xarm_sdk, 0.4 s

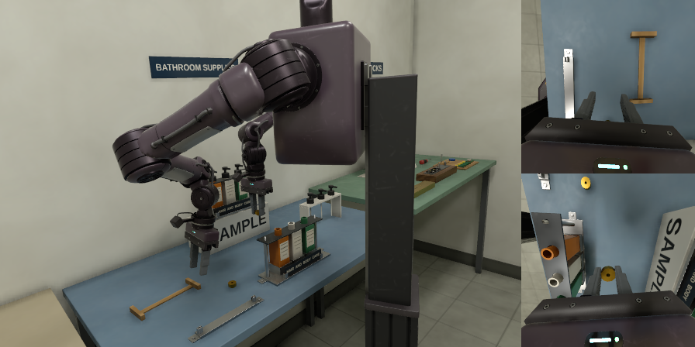R 355 -265 186, 1 1 -100, 96 -29 0, 24. L 408 51 122, 12 17 -98, 89 -44 4, 46. Base. Camera -142 786 589, 40 -89 -22, -91 -40 -7
right.set_servo_cartesian([354.8, -264.7, 186.2, 179.7, -0.4, 73.4])
right.set_gripper_position(187)
left.set_servo_cartesian([407.9, 50.5, 122.2, 177.8, -11.8, 64.0])
left.set_gripper_position(352)
base.move(0.0, 0.0, 0.0)

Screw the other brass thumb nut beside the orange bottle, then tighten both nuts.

right.set_servo_cartesian([273.6, -314.0, 208.2, 179.9, -0.2, 73.4])
right.set_gripper_position(140)
left.set_servo_cartesian([377.8, -37.4, 84.3, 178.9, -2.3, 86.6])
base.move(0.2, 0.0, 0.0)
